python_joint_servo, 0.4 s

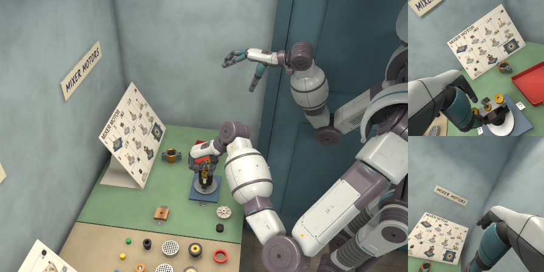R joints 39 5 -23 135 0 -89 24, 628 -8 423, 54 21 -81, 82 9 57, 119, tips 21 -14 152, 30 130 154, 6 130 154. L joints 33 43 -30 119 18 -93 60, 622 274 134, 0 0 -100, -92 -39 0, 19, tips 20 -29 154, 23 -83 155, 8 -55 93. Torso joints 555. Base. Camera 86 1158 1156, 40 -66 -63, -85 -52 1
right.servo_j([0.679, 0.095, -0.400, 2.353, 0.005, -1.548, 0.412])
right.gripper.move(0.119)
right.move_thumb(0.021, -0.014, 0.152)
right.move_index(0.030, 0.130, 0.154)
right.move_middle(0.006, 0.130, 0.154)
left.servo_j([0.569, 0.745, -0.524, 2.079, 0.316, -1.623, 1.042])
left.gripper.move(0.019)
left.move_thumb(0.020, -0.029, 0.154)
left.move_index(0.023, -0.083, 0.155)
left.move_middle(0.008, -0.055, 0.093)
torso.move(0.555)
base.move(0.000, 0.000, 0.000)

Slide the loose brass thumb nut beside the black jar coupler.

right.servo_j([0.678, 0.098, -0.395, 2.351, 0.012, -1.544, 0.412])
right.move_middle(0.006, 0.130, 0.155)
left.servo_j([0.547, 0.759, -0.516, 2.106, 0.312, -1.629, 1.052])
left.gripper.move(0.013)
left.move_thumb(0.022, -0.034, 0.153)
left.move_index(0.023, -0.082, 0.155)
